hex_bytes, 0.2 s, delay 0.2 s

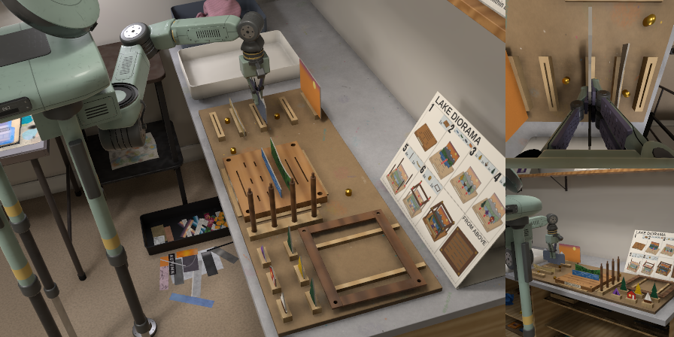R -73 1010 1599, 0 100 0, -97 0 -26, 2. Base. Camera 1126, -6 63 77, 100 9 0

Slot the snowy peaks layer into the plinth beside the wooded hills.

A4C7E17E780582B7FEFFE800800800
